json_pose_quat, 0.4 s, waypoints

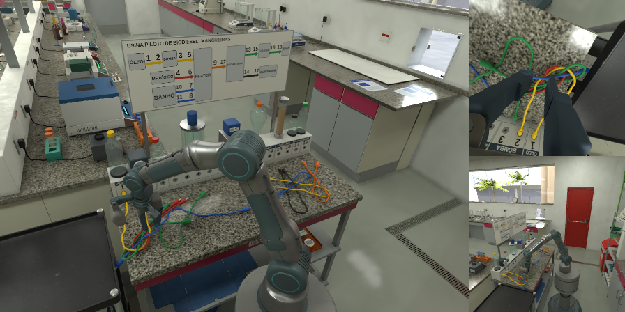R 380 401 120, 11 1 -99, -15 99 -1, 26. Base. Camera -452 389 962, 78 -30 -55, -33 -94 4
{"arm": {"position": [0.380, 0.401, 0.120], "rotation": [0.053, -0.077, 0.996, 0.001], "gripper": 0.026}, "base": [0.000, 0.000, 0.000]}

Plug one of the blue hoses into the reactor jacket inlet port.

{"arm": {"position": [0.390, 0.393, 0.110], "rotation": [0.041, -0.281, 0.958, 0.029]}, "base": [0.000, 0.000, -0.001]}
